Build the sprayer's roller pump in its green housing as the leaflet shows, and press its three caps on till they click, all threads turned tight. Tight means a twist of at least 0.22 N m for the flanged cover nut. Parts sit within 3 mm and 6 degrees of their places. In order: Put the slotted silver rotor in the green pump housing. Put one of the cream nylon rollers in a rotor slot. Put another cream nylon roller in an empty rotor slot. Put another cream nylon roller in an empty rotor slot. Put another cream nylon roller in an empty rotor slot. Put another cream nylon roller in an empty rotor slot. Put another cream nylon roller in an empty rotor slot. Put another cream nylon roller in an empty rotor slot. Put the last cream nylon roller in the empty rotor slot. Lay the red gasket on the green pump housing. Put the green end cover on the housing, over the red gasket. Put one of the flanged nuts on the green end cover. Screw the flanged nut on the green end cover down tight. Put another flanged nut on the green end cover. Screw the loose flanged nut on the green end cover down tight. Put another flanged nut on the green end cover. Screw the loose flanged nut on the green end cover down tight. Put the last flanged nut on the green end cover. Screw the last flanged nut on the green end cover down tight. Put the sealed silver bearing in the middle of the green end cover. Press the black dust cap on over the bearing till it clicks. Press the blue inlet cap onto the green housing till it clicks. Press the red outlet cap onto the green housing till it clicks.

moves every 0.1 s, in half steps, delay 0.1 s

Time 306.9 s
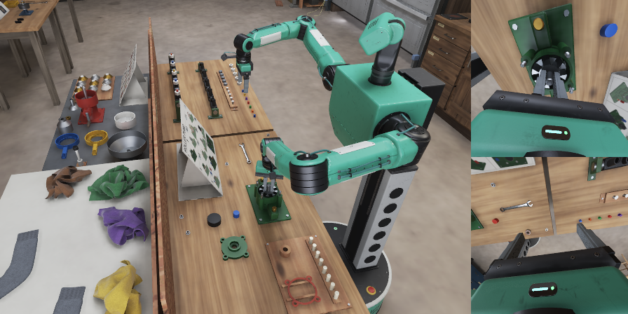C539 R512703640501600500477500597110e589647693 L537754513500600499402500518016e555660430

L502498499501500502506
hold
hold
hold
hold
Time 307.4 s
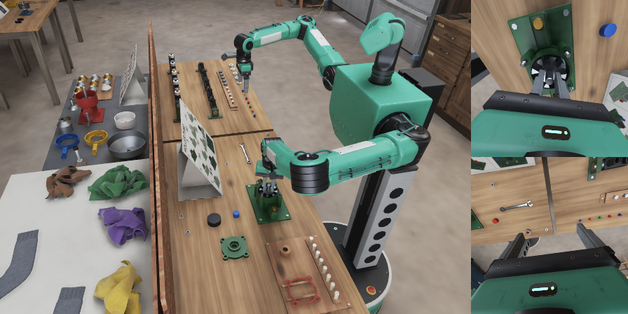C539 R512703640501600500477500597110e589647693 L536754513499600500402499518022e555660430

L503478497
L506456495500498500500
L520450473500488500500
L536460449500478500500
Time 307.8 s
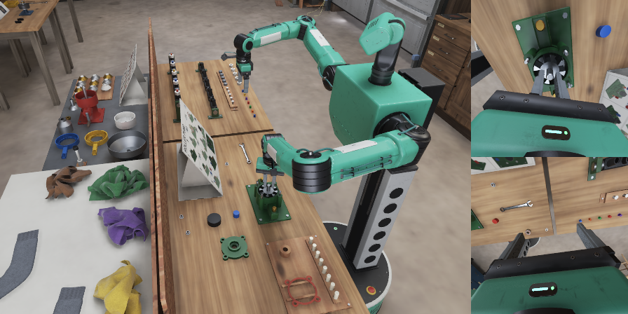C539 R512703640501600500477500597110e589647693 L538746510499600500401499514022e558656426

L549476431500472500500
L557494419500468500500e555486429
L559506418500468500500
L559512420499468498500
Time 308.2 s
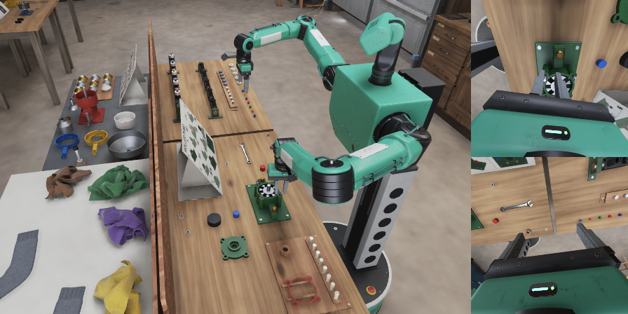C539 R512703640501600500477500597110e589647693 L550744494499600500400499491022e570653410

L557522422499468498500
L556528423500468500500
L557530422500468500500e579518435
L557532422500468500500
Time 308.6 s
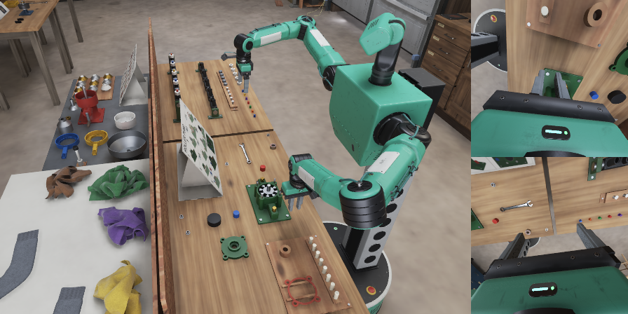C539 R512703640501600500477500597110e589647693 L562750476499600500406499466022e587658395

L556532423500468500500e600542438
L553530425499470498500e606550443
L543524439499476498500
L532518458500482500500
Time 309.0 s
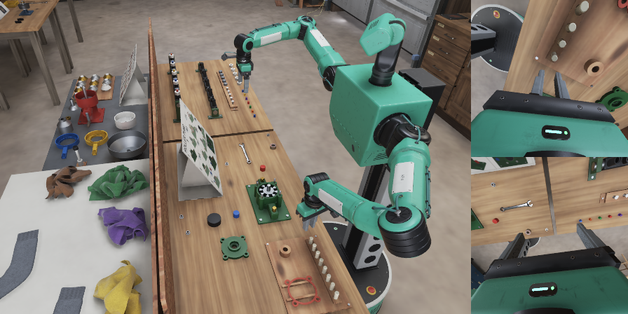C539 R512703640501600500477500597110e589648693 L573757461500600500416500446022e609666383

L516508479e537516485
hold
L502500499
hold
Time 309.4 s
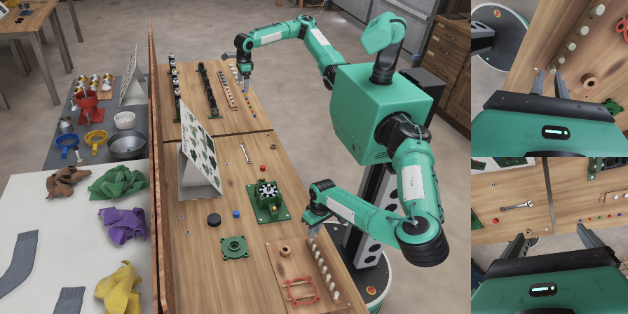C539 R512703640501600500477500597110e588647693 L575758458500600500418500443022e614668381

hold
hold
hold
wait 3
L500498500
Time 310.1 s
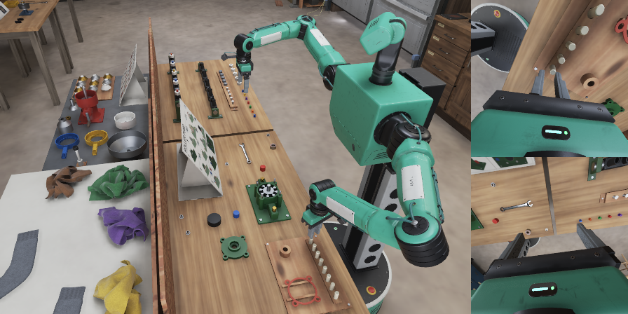C539 R512703640501600500477500597110e588647693 L575758458499600500418500443022e614668381

hold
L501500502
hold
hold
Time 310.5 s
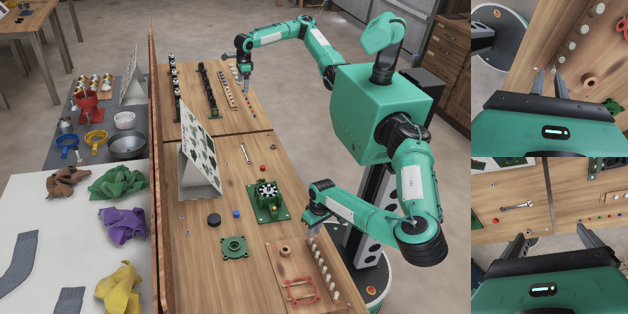C539 R512703640501600500477500597110e588647693 L575758458499600500418500443022e614668381

L502498499
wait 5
L496510493
L493522488
L497524490
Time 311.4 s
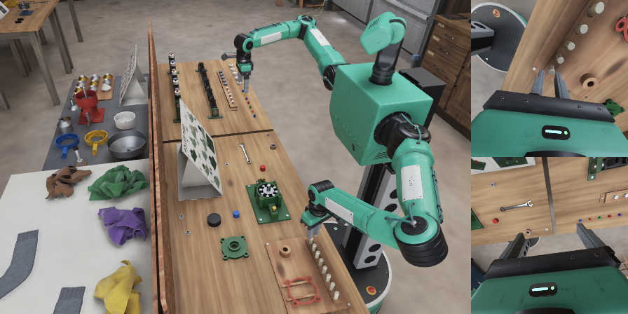C539 R512703640501600500477500597110e588647693 L573761457499600500418500443022e614669381

L502520496
L503512500
hold
hold
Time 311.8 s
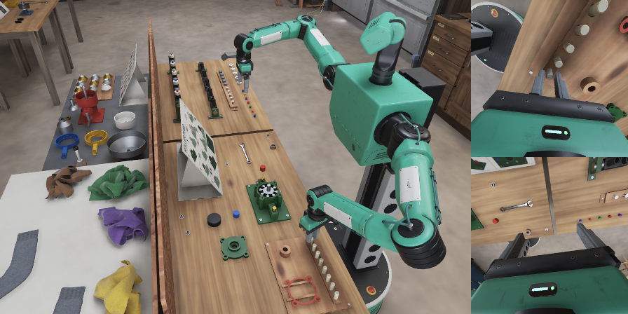C539 R512703640501600500477500597110e588647693 L573764457499600500418500443022e613671381

hold
L502498499500500500478
hold
hold
hold
